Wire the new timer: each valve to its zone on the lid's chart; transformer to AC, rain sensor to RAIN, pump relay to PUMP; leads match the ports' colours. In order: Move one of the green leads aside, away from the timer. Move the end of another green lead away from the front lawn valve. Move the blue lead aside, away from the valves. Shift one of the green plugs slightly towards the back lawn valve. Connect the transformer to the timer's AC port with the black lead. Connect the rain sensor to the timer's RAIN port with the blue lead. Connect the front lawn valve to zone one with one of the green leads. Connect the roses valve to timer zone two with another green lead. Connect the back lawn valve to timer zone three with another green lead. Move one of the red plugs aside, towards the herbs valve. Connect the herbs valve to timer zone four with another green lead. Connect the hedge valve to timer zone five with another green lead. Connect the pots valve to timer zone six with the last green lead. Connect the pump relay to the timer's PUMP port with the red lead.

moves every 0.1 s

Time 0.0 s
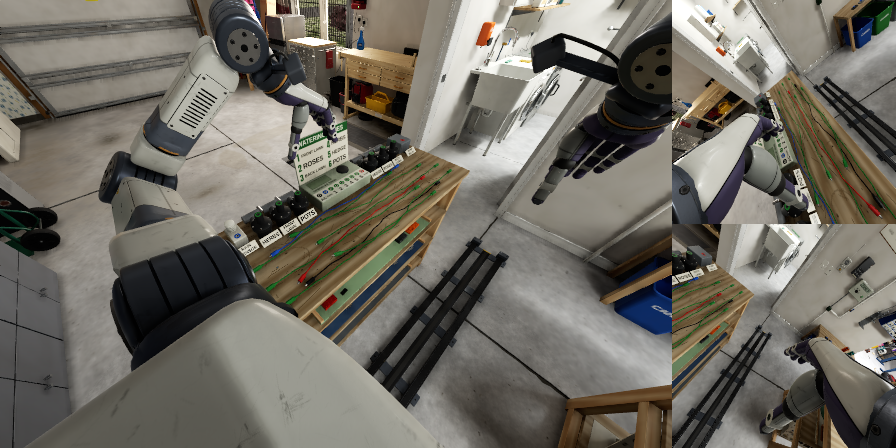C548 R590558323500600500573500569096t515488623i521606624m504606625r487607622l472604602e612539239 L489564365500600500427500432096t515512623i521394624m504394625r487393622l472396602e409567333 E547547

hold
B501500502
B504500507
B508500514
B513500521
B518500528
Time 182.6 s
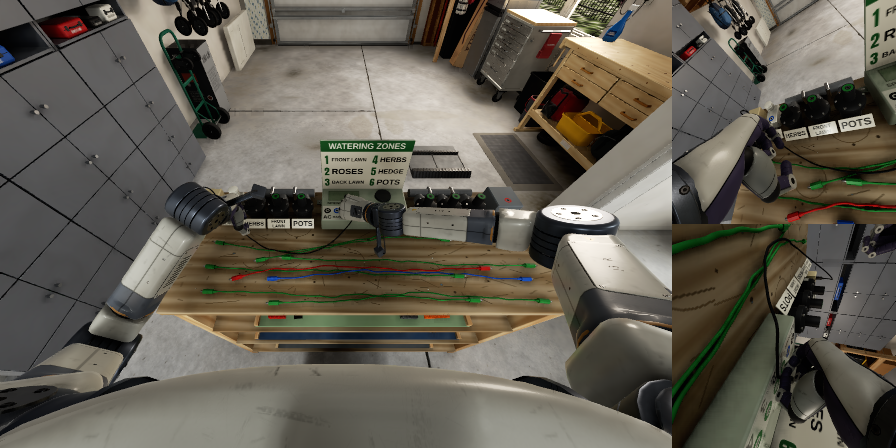C553 R516648375508561579401501510000t518542603i520550604m507544567r490540560l479540554e602583300 L441623338510599504538500407009t517471607i517435608m506457575r490460566l478461559e396617260 E500553

Ri505479485m500500497l500501498
Rt505524481i505478483m500500497r500501497l500500498
Rt505525480l500501498
Ri505478482m500501498
Rr499501499l500501499
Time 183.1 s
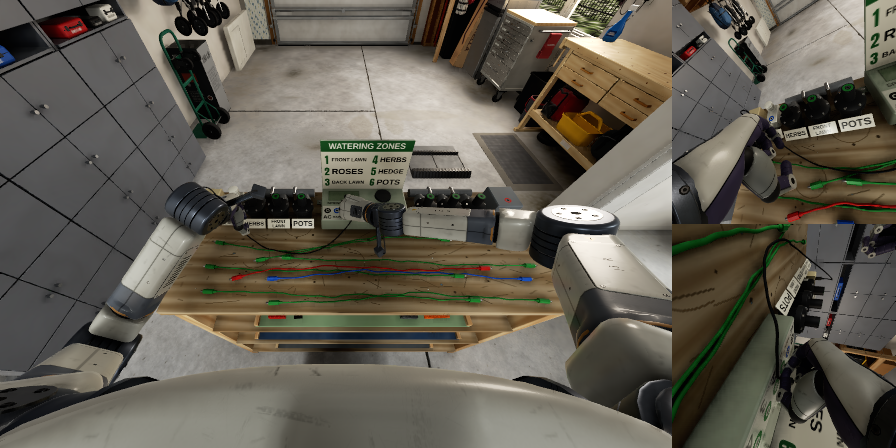C553 R515648375508561578401501510000t517542604i520549605m507544563r491541557l479541551e602583301 L441623339510599504538500407009t517471607i517435608m506457575r490460566l478461559e396617261 E500553

Rt506526479i506477481m500501499
Rr499501499
Ri506477480r500502499
Rt506527479
hold
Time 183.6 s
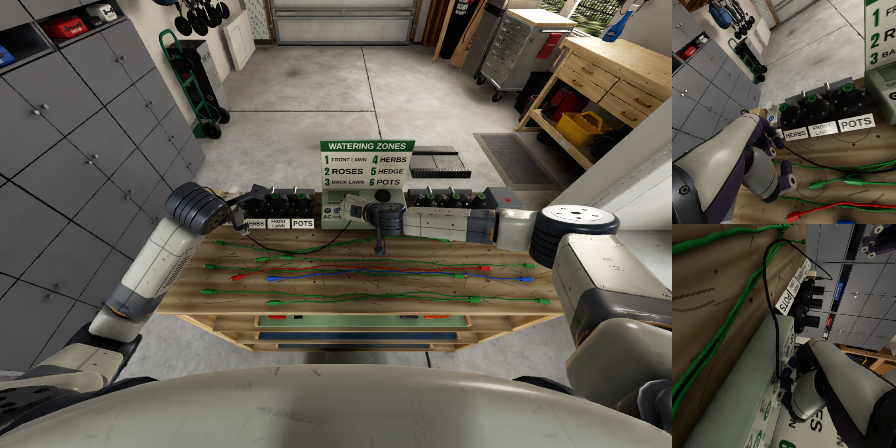C553 R515648375508561578401501510000t517542604i520549605m507545563r490543556l478542551e602583301 L441623339510599504538500407009t517471607i517435608m506457575r490460566l478461559e396617261 E500553

hold
Ri506476479
hold
Rt510525479i506477479
Rt511521483i504485487
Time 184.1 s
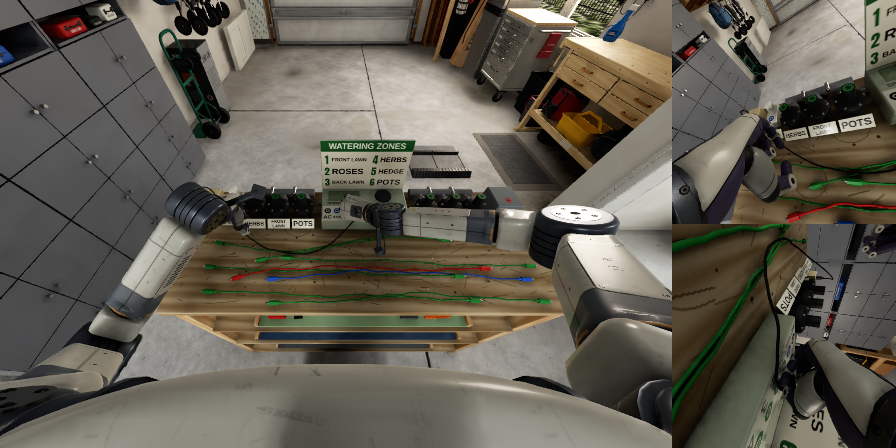C554 R516648375508561578401501510000t512549601i522539599m507545563r490543556l478542551e602583300 L441623338510599504538500407009t517471607i517435608m506457575r490460566l478461559e396617260 E500553

Ri503486489
Rt511519485i503488490
R500499501t508508494i500499498m500499503r500498502l501499502
R500498501t505490503i498516505m500499507r500498507l501498505
R500498501t503480505i497525507r500498506l501498507
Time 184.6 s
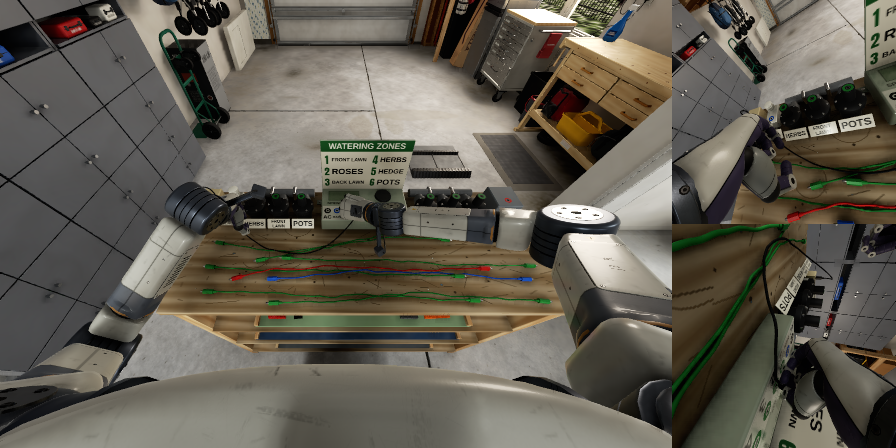C554 R516648375508561578401501510000t512549602i521543602m507544566r490542558l479540553e602582300 L441623338510599504538500407009t517471607i517435608m506457575r490460566l478461559e396617260 E500553

R500497501t504480506i497523507m500500506l500499506
R500493502i497518506m499500506r500500502e499492504
R501490504t505493501r500500502
R501487507l500500501
R501489506t502499499r500500502
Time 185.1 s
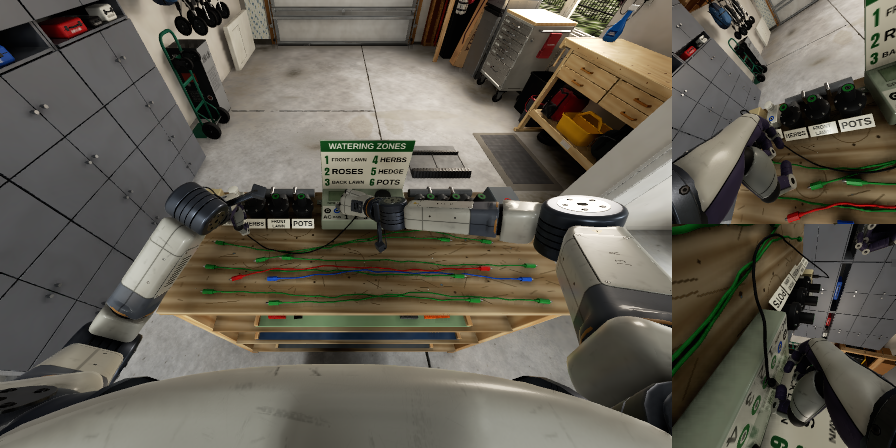C554 R516643377508561579401501510010t518529607i518565608m506544574r490541564l479539559e602579302 L441623338510599504538500407009t517471607i517435608m506457575r490460566l478461559e396617260 E500553

R500493504
Rt499500500
Rr500499501
hold
hold
Re502513494
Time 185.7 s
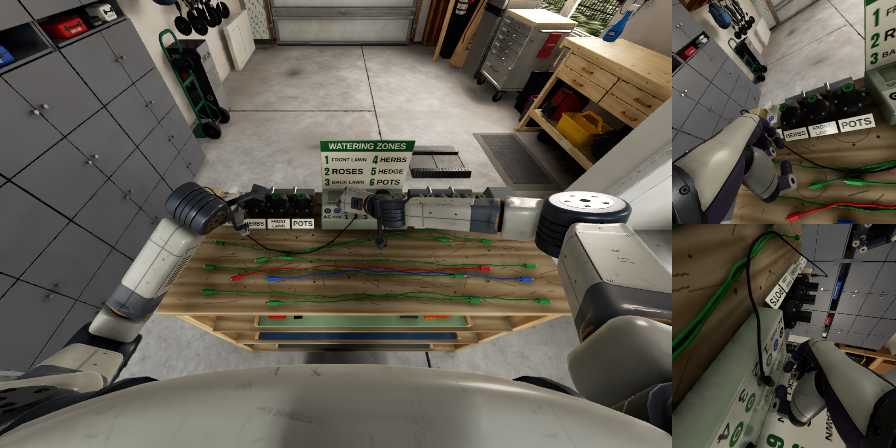C554 R516642377508561578401501510010t517529607i518565608m506544574r490540566l479539559e602577302 L441623338510599504538500407009t517471607i517435608m506457575r490460566l478461559e396617260 E500553

Re504524488
Re503529485
Re501528485
Re500527485
R500500500e498529484
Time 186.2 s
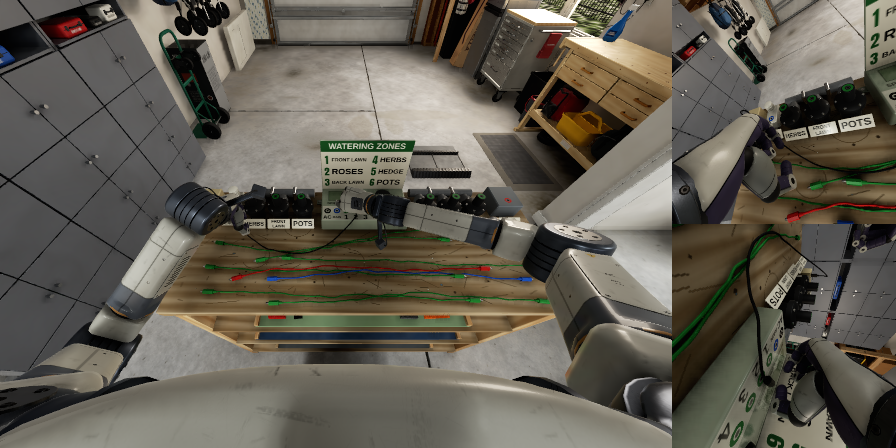C554 R516642377508562578401501510010t517529607i518565608m506544574r490540566l479539559e603590296 L441623338510599504538500407009t517471607i517435608m506457575r490460566l478461559e396617260 E500553

Re495530483
Re493530483
Re491530482
Re488531482
Re485531481
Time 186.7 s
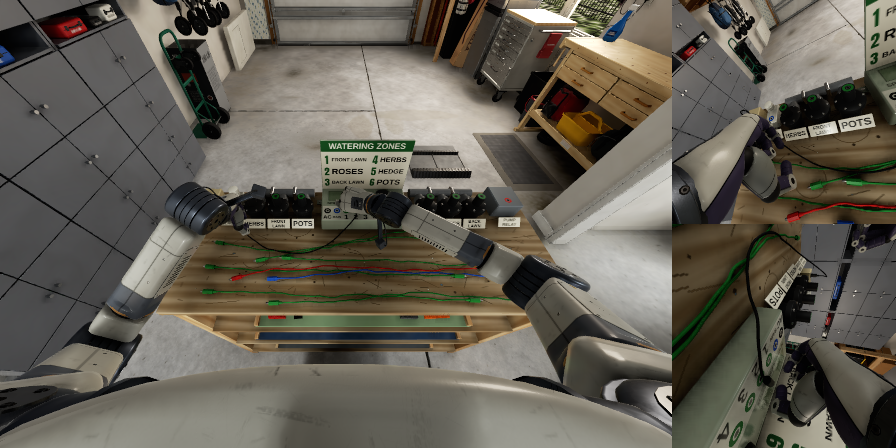C554 R516642377508562578401501510010t517529607i518565608m506544574r490540566l479539559e599605287 L441623338510599504538500407009t517471607i517435608m506457575r490460566l478461559e396617260 E500553

Re482531480
Re484524484
hold
hold
hold
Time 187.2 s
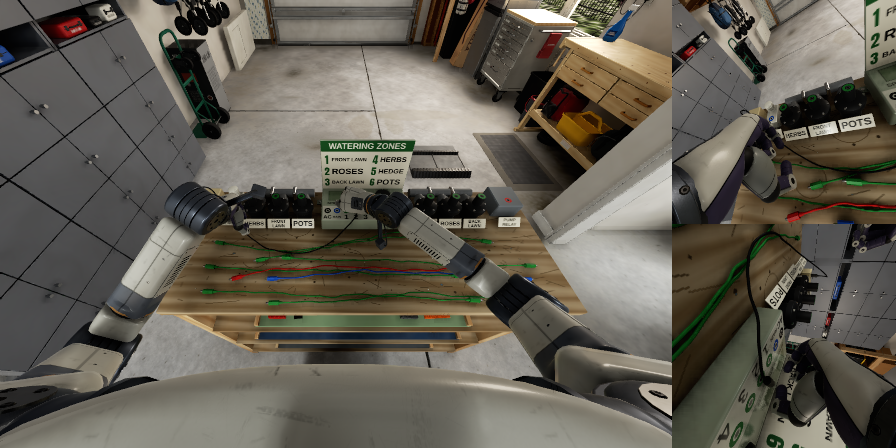C554 R516642377508562578400501510010t517529607i518565608m506544574r490540566l479539559e594614281 L441623338510599504538500407009t517471607i517435608m506457575r490460566l478461559e396617260 E500553

R505491498
R511481495500501501500 L501500501500501501500
R520473491499502501500 L510499503501505503500
R526473487498504503500 L520498506503509506500
R530477487497509505500 L525498509505512509500
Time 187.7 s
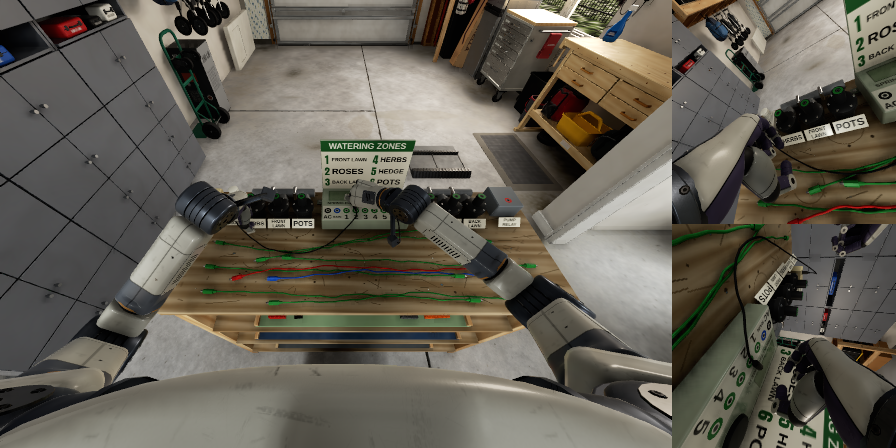C554 R525632373510563577401498514010t517529607i518565608m506544574r490540566l479539559e601611279 L446623340505600506529505405009t517471607i517435608m506457575r490460566l478461559e397617263 E500553

R529483488495513508500 L526498509506514511500
R528487489494516509500 L526499509507515512500
R527489489494516509500 L526499509507515511500
R527490489495516509500 L526499509506515511500
R529491489495516509500 L526499509506515511500
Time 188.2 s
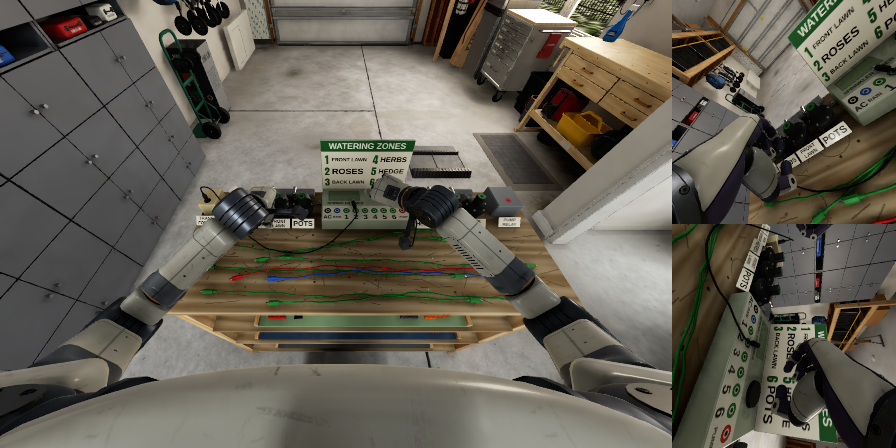C554 R539625367519572567410485541010t517529607i518565608m506544574r490540566l479539559e607613269 L458622346487597519501519402009t517471607i517435608m506457575r490460566l478461559e401616270 E500553

R530493489494516509500e504507480 L526500510506516512500
R529494489494516510500e503506481 L525501510506516511500
R529494488494517510500 L525501510507515511500
R529494488494516509500 L525502510507515511500
R529495489494516508500 L525502509506515511500
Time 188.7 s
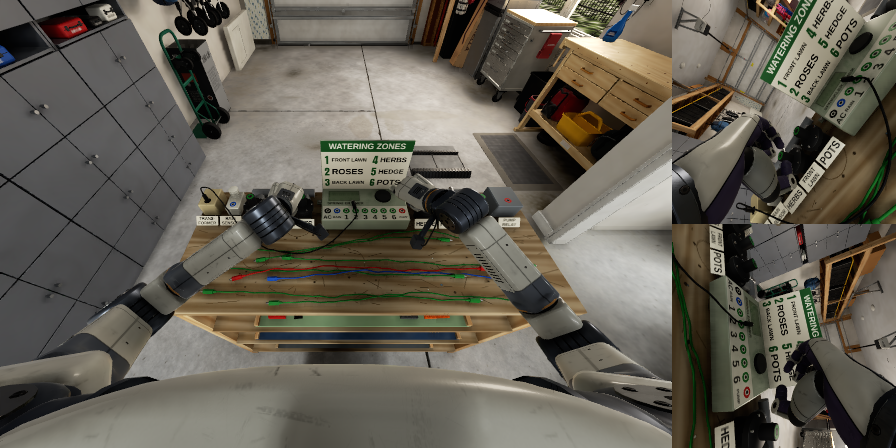C554 R555623360522582552429477566010t517529607i518565608m506544574r490540566l479539559e610615260 L471623351475590535470527409009t517471607i517435608m506457575r490460566l478461559e405614277 E500553

R530496489495516509500 L525502510506515511500
R530497489495516509500 L525503510506515511500
R530497488494516509500 L525504511506516511500
R529497489494516509500 L525504511507516511500
R529497489494516509500 L524504511507515511500e505493513
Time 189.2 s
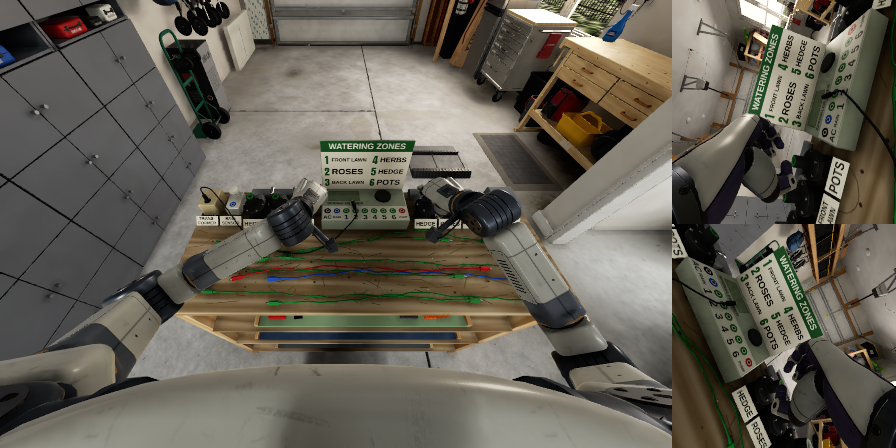C554 R570622354521590538455475586010t517529607i518565608m506544574r490540566l479539559e612616252 L483624357469580552441527424009t517471607i517435608m506457575r490460566l478461559e409612283 E500553

R529498489494516509500 L524505510506515511500
R530499488494516509500 L524506511506516511500
R530499488494516509500 L524507511506516511500
R530499488494516509500 L523507511506515511500
R530499489494516509500 L523508511506515511500
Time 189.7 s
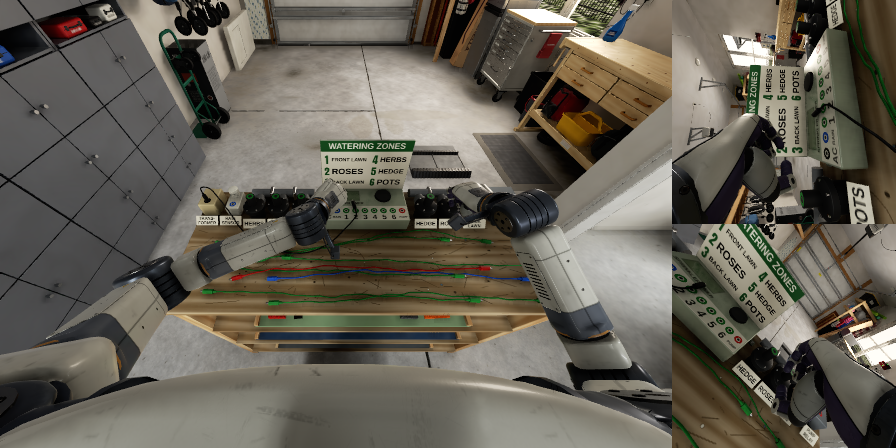C554 R585621347513596523485479597010t517529607i518565608m506544574r490540566l479539559e614615246 L496626364471567568418519446009t517471607i517435608m506457575r490460566l478461559e412609289 E500553

R530499489494516509500 L523509512507516511500
R530499489494516509500 L522510512507516511500
R530500488494516509500 L522510512506515512500
R530500488494516509500 L521511513506515512500
R530500488494516509500 L522513513506515511500
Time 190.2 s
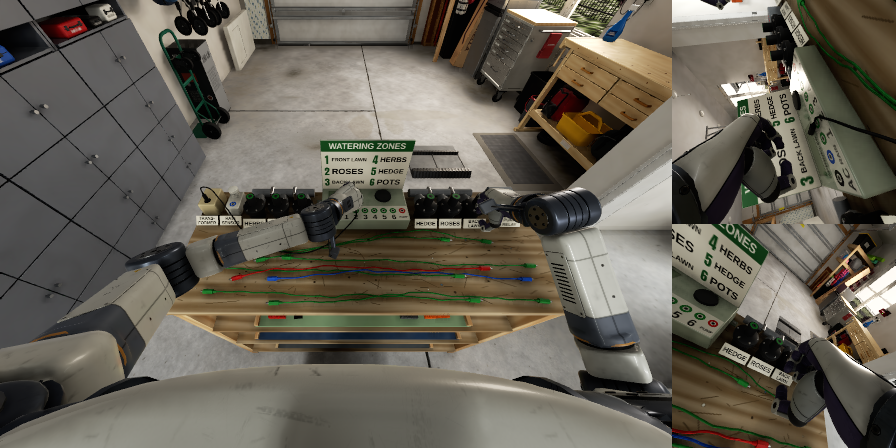C554 R598621341503599512513488598010t517529607i518565608m506544574r490540566l479539559e615615242 L506630370477554581405507469009t517471607i517435608m506457575r490460566l478461559e417605295 E500553

R530500489495516509500 L523517515504512508500
R529501489495515509500 L524519516503507505500e522497511
R527501489495512507500 L521517515501503502500e522500507
R524500491497508505500 L516514512
R514500495498504502500 L508508506
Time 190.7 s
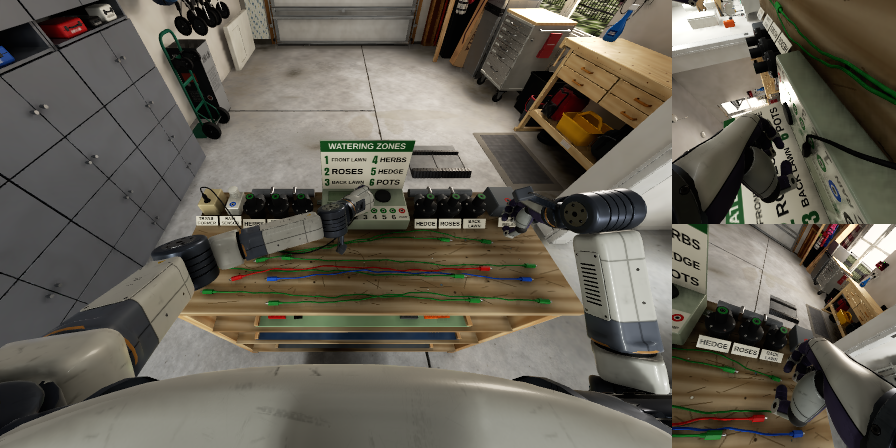C554 R613621335490599504537500593010t517529607i518565608m506544574r490540566l479539559e616615239 L518639378483549586402500481010t517471607i517435608m506457575r490460566l478461559e427604299 E500553

R505500498
L499500500
R499500500500500500500
R500500500 L500501501500501500500
L499507502500503500500
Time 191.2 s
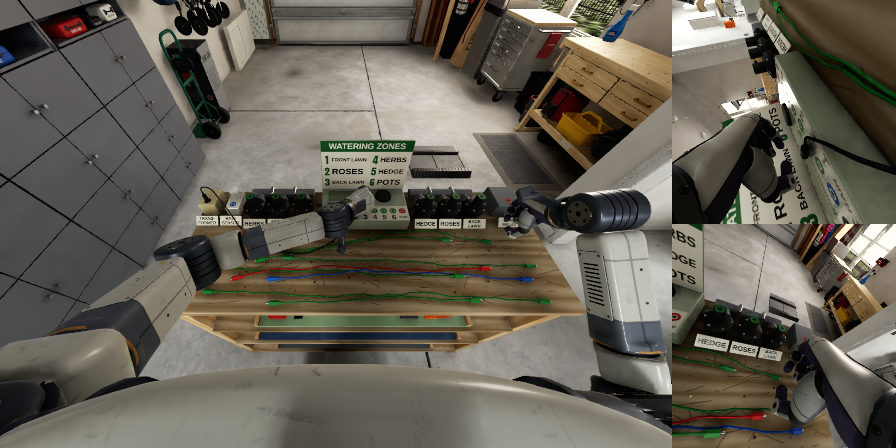C554 R613621334490599504538501593010t517529607i518565608m506544574r490540566l479539559e616614239 L518640378484549586402500482010t517471607i517435608m506457575r490460566l478461559e428604299 E500553

L497513503501504500500
L496515502
L498513501500501500500
L500510500
L500508500
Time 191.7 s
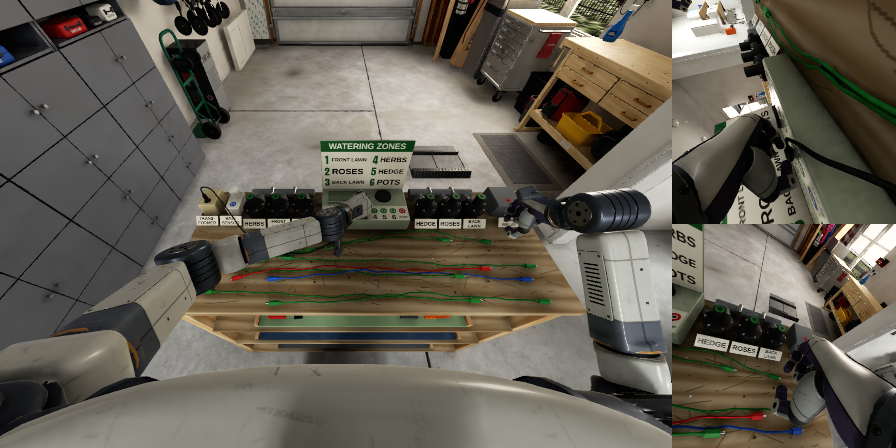C554 R613621335490599504538501593010t517529607i518565608m506544574r490540566l479539559e616614239 L517646379487548587401500485010t517471607i517435608m506457575r490460566l478461559e428606298 E500553

L500506500
L500505500
hold
hold
L500500500
Lt500495500i500505500
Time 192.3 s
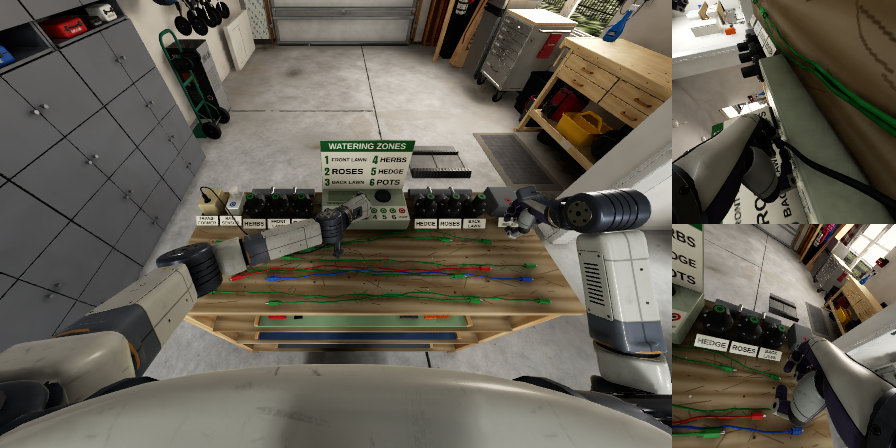C554 R613621335490599504538500593010t517529607i518565608m506544574r490540566l479539559e616614239 L517648379487548587401500485010t517471607i517435608m506457575r490460566l478461559e428607297 E500553

hold
Li501505500
Li501506500
Lt501498498i501505497m500500499
Lt502486491i503515490m500500497r500500497l501500498
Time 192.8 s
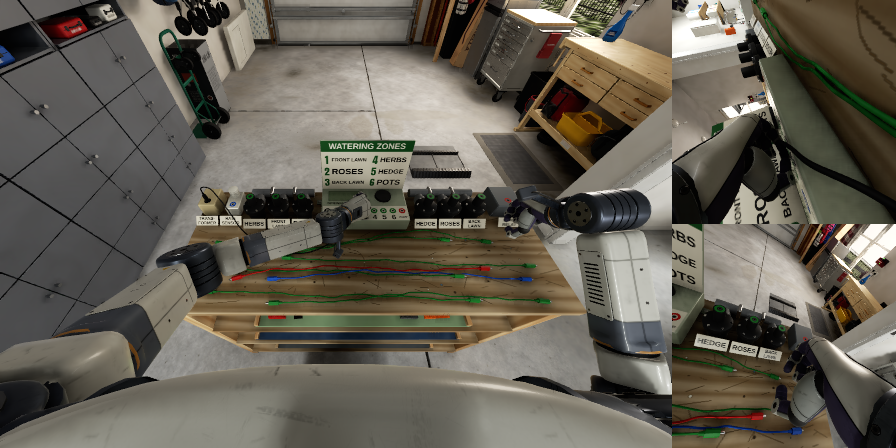C554 R613621335490599504538500593010t517529607i518565608m506544574r490540566l479539559e616614239 L517648379487548587401500485002t518467606i518442608m507457574r490460566l478461559e428607297 E500553

Lt504476483i506522482
Lt504473481i506524480m500500497r500500497l501500497
Lt504472480i506527479m500500497r500500497
Lt504471478m500500497r500500497l500500498
Li507527478m500500497r500500497l500500498
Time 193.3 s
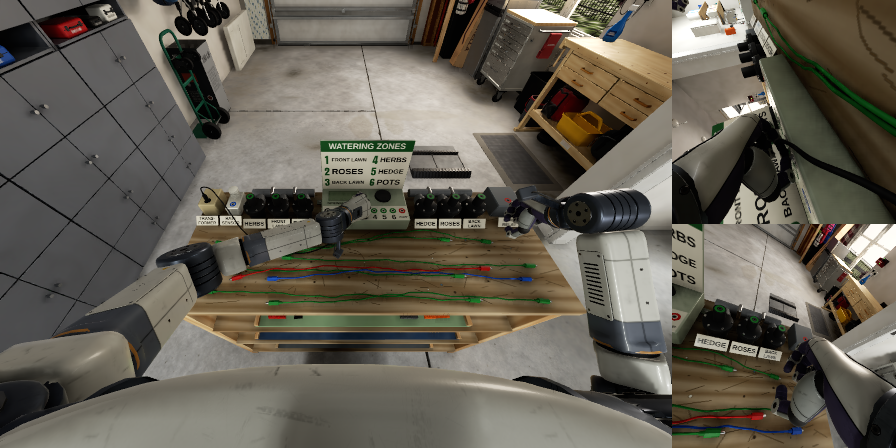C554 R613621335490599504538500593010t517529607i518565608m506544574r490540566l479539559e616614239 L517648379487548587401500485001t519465607i518441608m507457570r490460562l479461556e428607297 E500553

Lm500500497r500500497l500499498
hold
Lt503472478m500500497r500499497l500499498
hold
Li507528477m500500497l500499498
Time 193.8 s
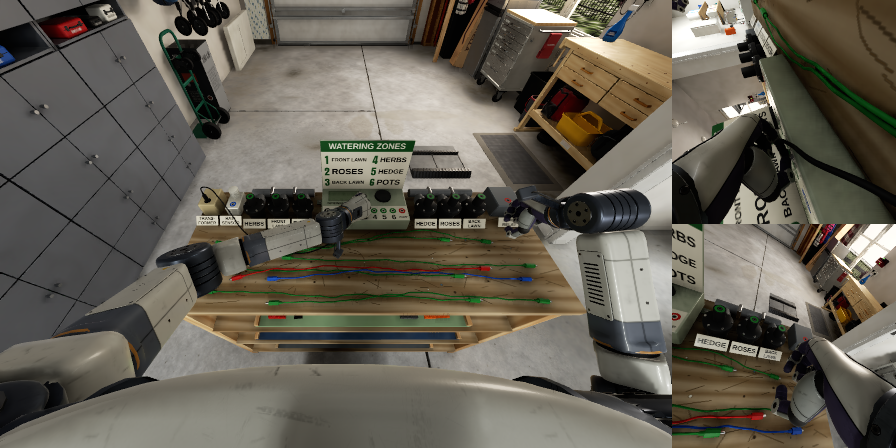C554 R613621335490599504538500593010t517529607i518565608m506544574r490540566l479539559e616614239 L517648379487548587401500485001t518465607i518441608m507456565r490459557l479459553e428607297 E500553

hold
Lm500499498r499499499l500499499
hold
L500496500
L500488500499500499500m500499500r500498499l500500499
L499476498497498497500
L496466495494496495500
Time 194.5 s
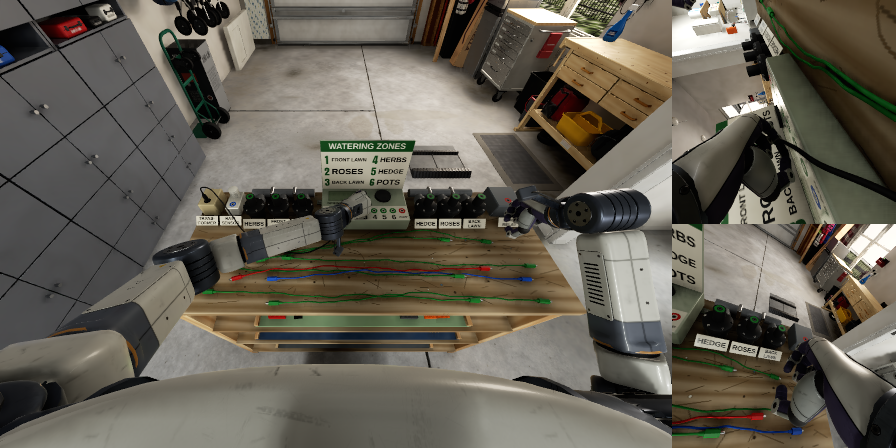C554 R613621334490599504538501593010t517529607i518565608m506544574r490540566l479539559e616614239 L517643378487550585401501484002t518465607i518441608m507455563r490457556l478458551e426605298 E500553

L493462491491494492500e485482510
L491465488488493490500e484483507
L489469486486492489500
L488472485485491489500
L486475485485491489500
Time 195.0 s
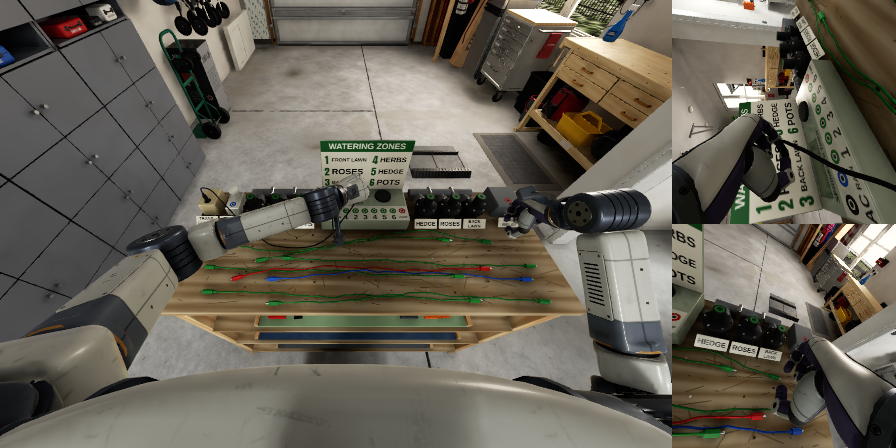C554 R613621335490599504538500593010t517529607i518565608m506544574r490540566l479539559e616614239 L513628373487567573405512472002t518465607i518441608m507455563r490457556l478458551e419598301 E500553

L484476485486492489500
L482476485486492489500
L480477486486491489500
L480478488486491489500
L481481489486491489500
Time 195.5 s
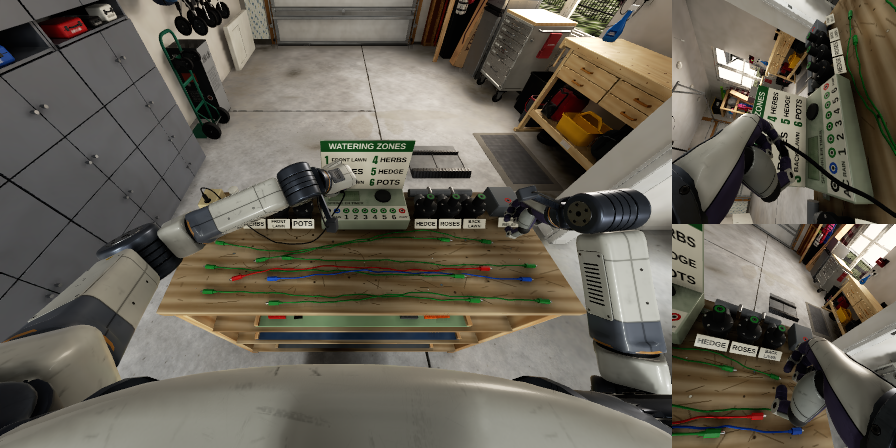C554 R613621335490599504538500593010t517529607i518565608m506544574r490540566l479539559e616614239 L504617364492585552414521454002t518465607i518441608m507455563r490457556l478458551e410595299 E500553

L481483491486492489500
L482486492486492489500
L483489494486491489500
L485492496486491489500
L487496499485492489500
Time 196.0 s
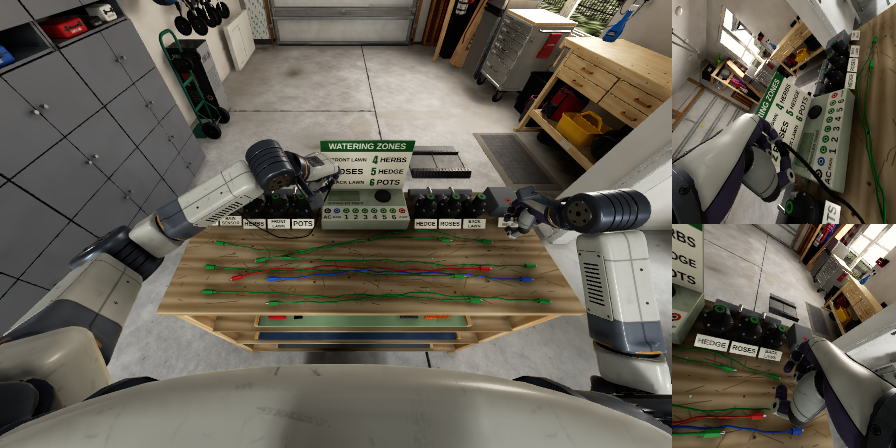C554 R613621335490599504538500593010t517529607i518565608m506544574r490540566l479539559e616614239 L495609359504595530427523436002t518465607i518441608m507455563r490457556l478458551e403593296 E500553

L489501502485492489500
L492505505486491489500
L494509507486491489500
L497512508486492488500
L499515510486492488500
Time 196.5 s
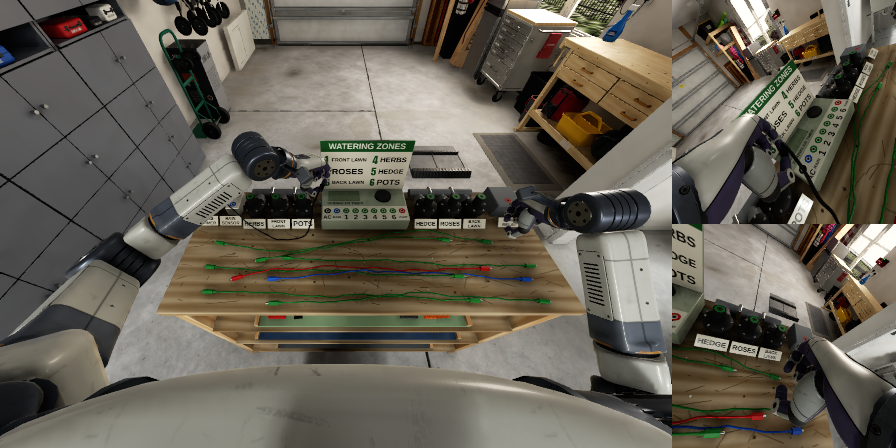C554 R613621335490599504538500593010t517529607i518565608m506544574r490540566l479539559e616614239 L491611360521598506442518421002t518465607i518441608m507455563r490457556l478458551e402596293 E500553

L501517512486491489500
L502521513486491489500e508508500
L503528516487492490500
L504535519490493491500
L505538519492495493500
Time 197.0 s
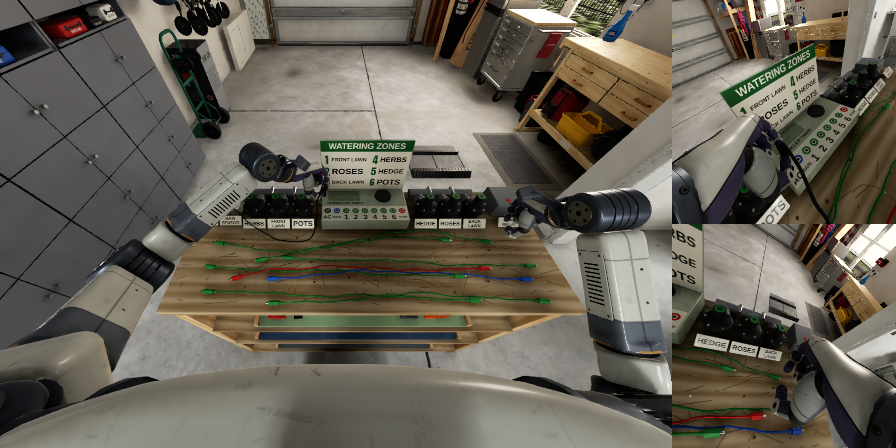C554 R613621335490599504538500593010t517529607i518565608m506544574r490540566l479539559e616614239 L493622366540591488457507410002t518465607i518441608m507455563r490457556l478458551e407601293 E500553

L504537516494496495500
L503531513497497497500
L502525509
L501515506500500500500
L500507502
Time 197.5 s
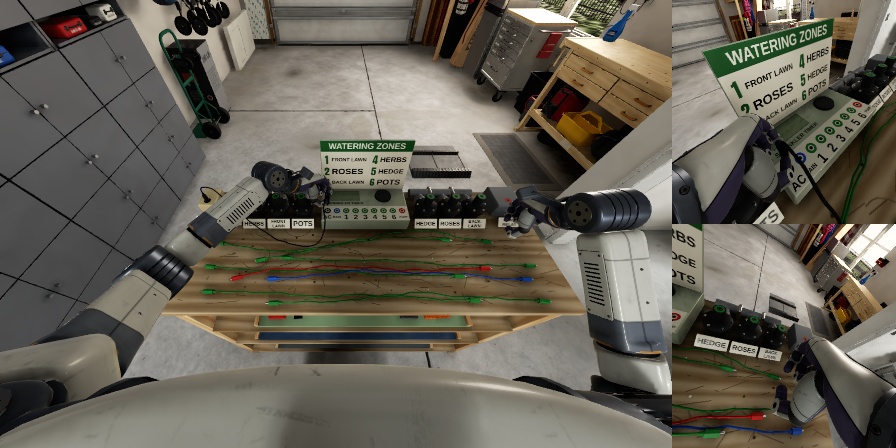C554 R613621335490599504538500593010t517529607i518565608m506544574r490540566l479539559e616614239 L495639373547587483462503408002t518465607i518441608m507455563r490457556l478458551e414605293 E500553

hold
L500500500500499500500
L500500500
hold
hold
L499501500
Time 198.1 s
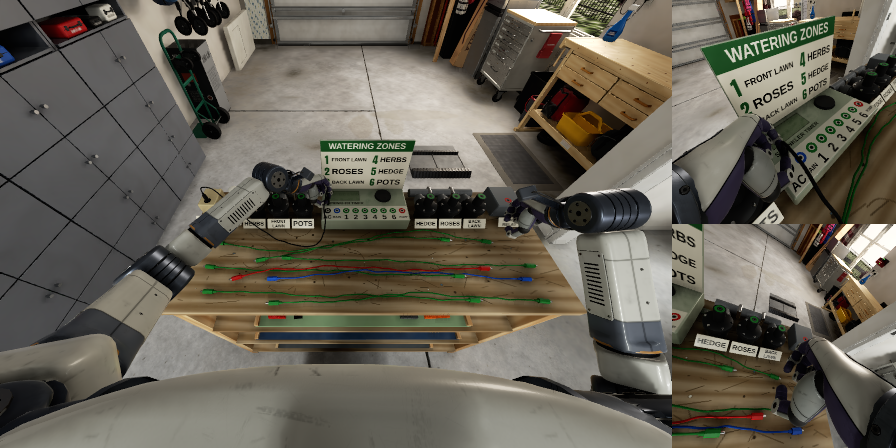C554 R613621335490599504538500593010t517529607i518565608m506544574r490540566l479539559e616614239 L495639373547587483462502407002t518465607i518441608m507455563r490457556l478458551e414606293 E500553

L499506498500500502500
L498511496500500504500
L499511497
L500508500
L501506501
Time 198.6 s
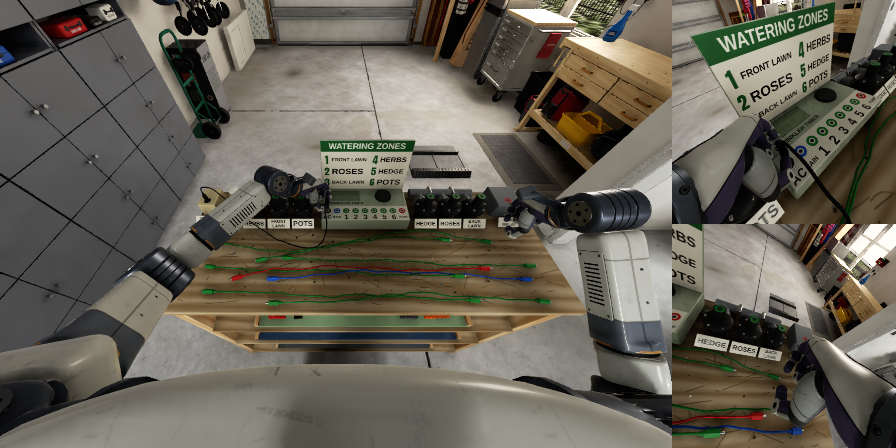C554 R613621335490599504538500593010t517529607i518565608m506544574r490540566l479539559e616614239 L494643372544588483462501407002t518465607i518441608m507455563r490457556l478458551e414606292 E500553

L501504501
L501503501
L501503501
L501504500
L500504499
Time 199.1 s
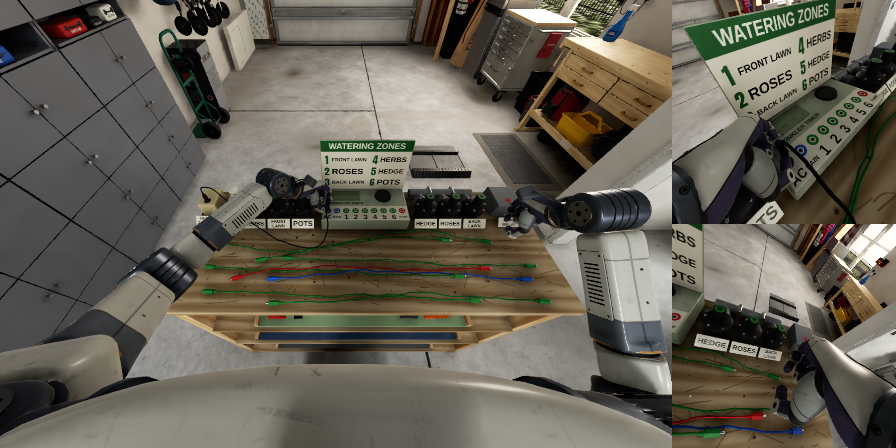C554 R613621335490599504538500593010t517529607i518565608m506544574r490540566l479539559e616614239 L495645373544588483462501407002t518465607i518441608m507455563r490457556l478458551e415607292 E500553

L500503500
hold
hold
hold
L499504500
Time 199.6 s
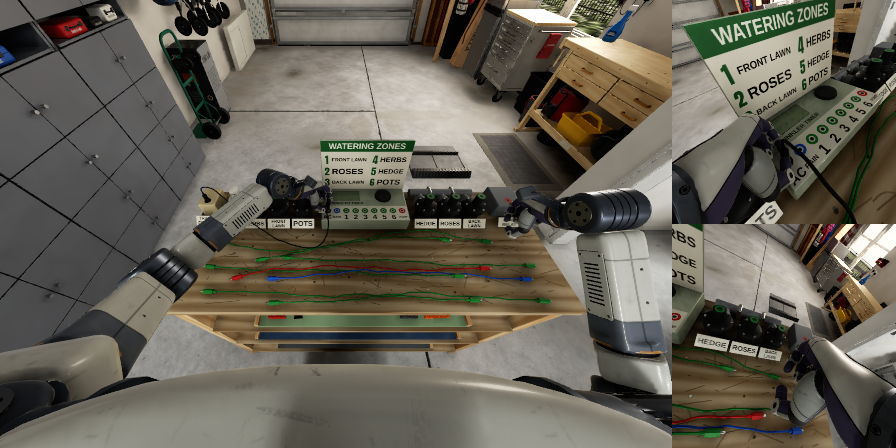C553 R613621335490599504538500593010t517529607i518565608m506544574r490540566l479539559e616614239 L495645373544588483462501407002t518465607i518441608m507455563r490457556l478458551e415607292 E500553

L499506500
L499508500
L499509500500500501500
L499509500
Lt501478484i505523484
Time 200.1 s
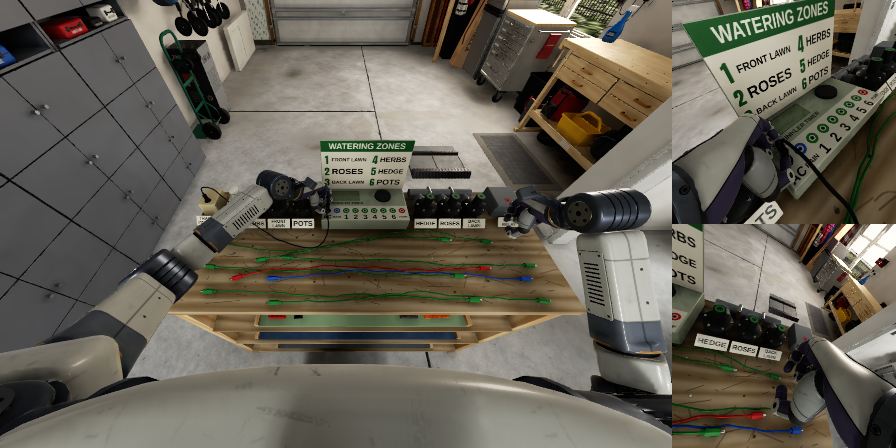C553 R613621335490599504538500593010t517529607i518565608m506544574r490540566l479539559e616614239 L495646373544588484462502407002t518465607i518441608m507455563r490457556l478458551e415607292 E500553

L500506500t500492496i502509496
L500504500t500501500i500499500
L500503500t500503500i499497500
L500502500500500501500t501505501i499495500
L500499500502500505500t500504500
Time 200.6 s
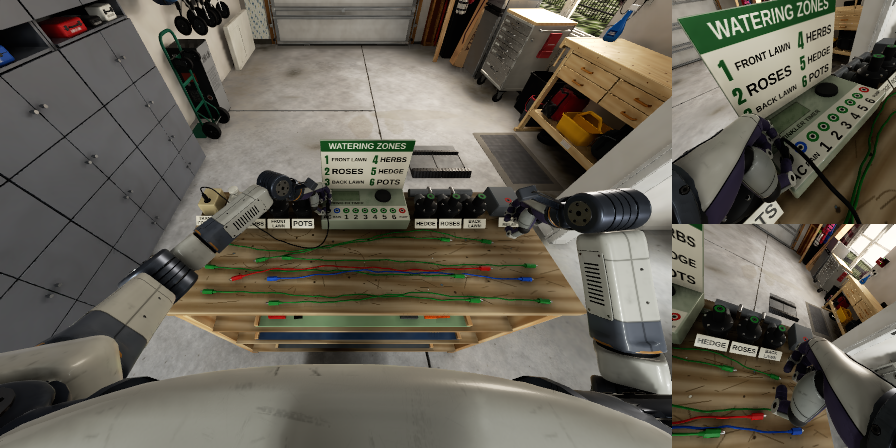C554 R613621334490599504538501593010t517529607i518565608m506544574r490540566l479539559e616614239 L495647372543589483462501407006t518468607i518439608m507455563r490457556l478458551e415607292 E500553

L501495500504500509500m500501502r500501502l500501501
L502492500505500512500m500501506r500502504l500501504
L502492499504500512500t499500500m500502507r500504505l501502506
L502492499504500512500m500501507r500502506l501500504
L502492500505500513500t500499500m500500505r500500504l500500502
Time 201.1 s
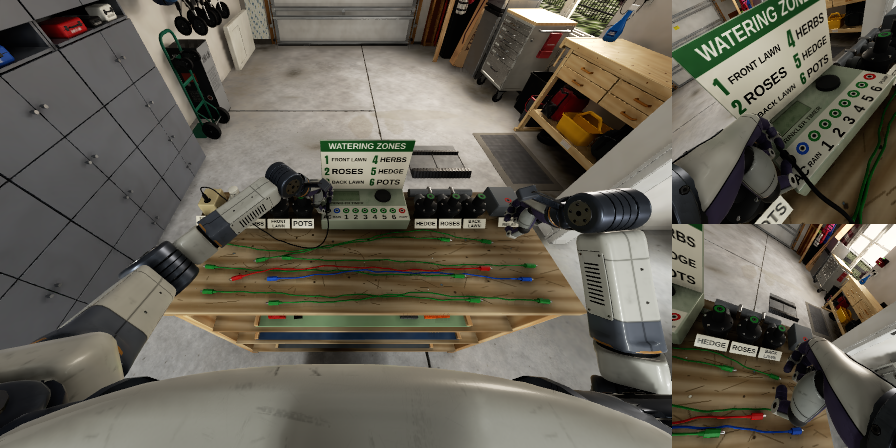C554 R613621335490599504538500593010t517529607i518565608m506544574r490540566l479539559e616614239 L494644373526596490462501407008t518470606i518436608m507457570r490460561l478460556e416605295 E500553

L502491499505500513500m500500504r500499503l500500502
L502491500504500512500r500500502
L501494500502500507500r500500502
L501497500501500503500r500500502l500500501
hold
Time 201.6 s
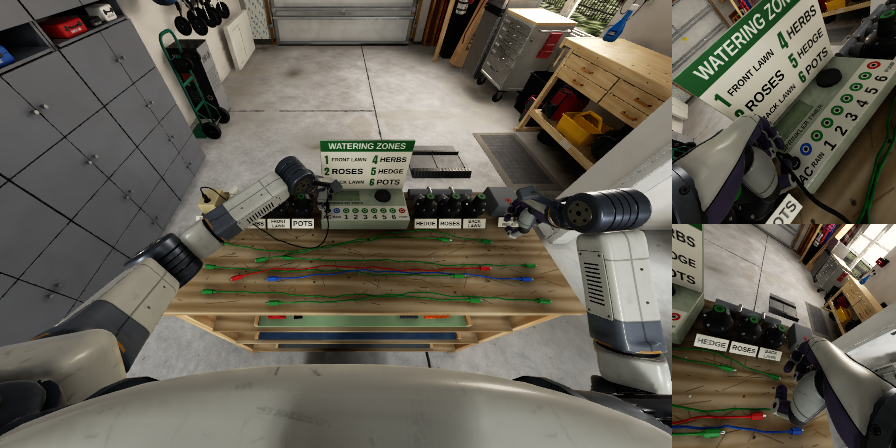C554 R613621335490599504538501593010t517529607i518565608m506544574r490540566l479539559e616614239 L495641373510599496462500407007t518469606i518436608m507457574r490460565l478460558e418602298 E500553

Ll501500501
L500501500
hold
L501502500l500501501
Lt499495500i500505500
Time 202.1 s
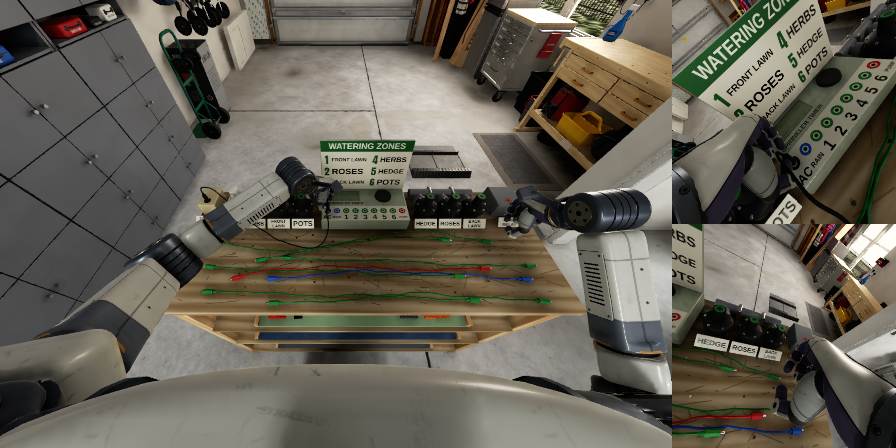C554 R613621335490599504538500593010t517529607i518565608m506544574r490540566l479539559e616614239 L495641373510599496462500407007t518469606i518436608m507457574r490460566l479461559e418602298 E500553

hold
Lt500496500i501505500
Li500504500
hold
Lt500499500
Lt500501499i500502498
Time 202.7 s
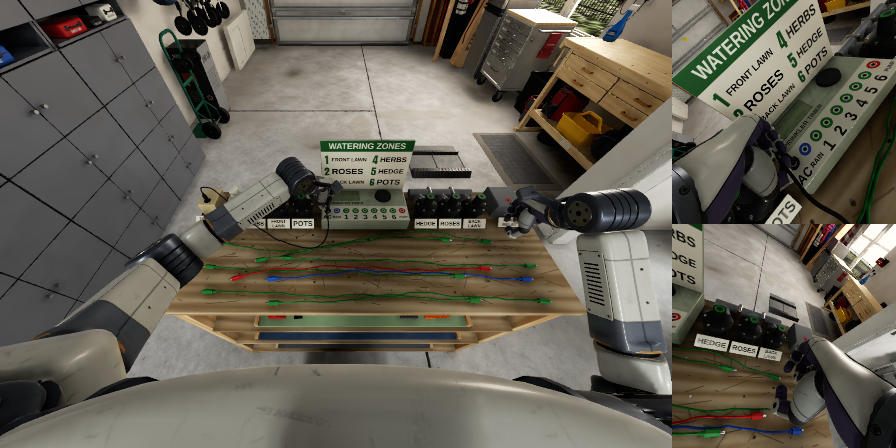C554 R613621335490599504538500593010t517529607i518565608m506544574r490540566l479539559e616614239 L495641373510599496462500407000t518464606i518443608m507457574r490460566l478461560e418602298 E500553

Lt500496497i501506496m500500498r500500498l500499498
Lt500500499i500502499m499500500r500501500l501500500
L499501500t501496498i501505498m500500498r500500498l501500498
L499502500t501492496i501507496m500500497r500500497l501500497
L499505500t501493497i501507497
